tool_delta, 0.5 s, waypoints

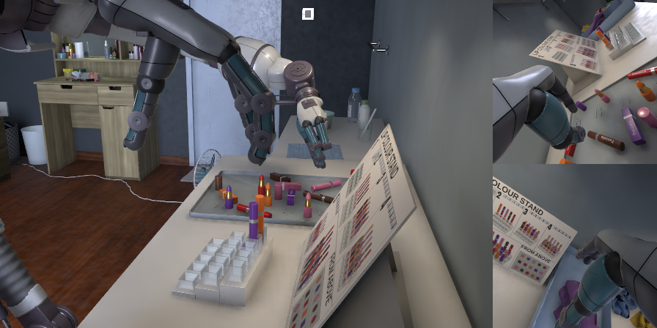R -55 130 513, 0 100 0, 97 0 -23, 119, tips 21 -14 152, 30 130 154, 6 130 155. L 183 350 1163, 24 93 -28, -3 30 95, 16, tips 22 -32 153, 23 -84 155, 9 -54 93. Base. Camera 462, 0 30 96, 100 0 0

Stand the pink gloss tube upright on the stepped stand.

R500500500500500500500 L447593515470531452501i500500500m500500500 B500500500
